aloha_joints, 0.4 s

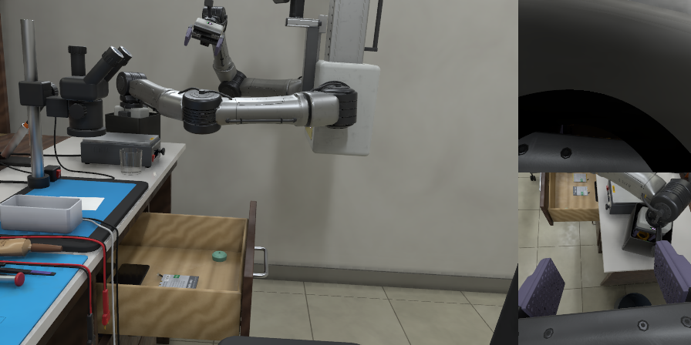R joints 83 31 -35 107 -76 85 -19, 462 -82 556, 13 81 -56, 97 2 25, 94. L joints 85 17 -78 65 -101 99 -61, 652 106 255, 2 4 -100, -95 31 0, 48. Torso joints 108. Base. Camera 258 1511 565, -1 -96 -27, -100 -1 6
[1.490, 0.299, -1.363, 1.141, -1.761, 1.724, -1.066, 0.52, 1.446, 0.544, -0.605, 1.875, -1.330, 1.488, -0.334, 1.00, 0.108, 0.000, 0.000, 0.000]

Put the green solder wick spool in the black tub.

[1.490, 0.298, -1.363, 1.140, -1.761, 1.724, -1.066, 0.70, 1.447, 0.544, -0.604, 1.874, -1.330, 1.489, -0.334, 1.00, 0.108, 0.000, 0.000, 0.000]
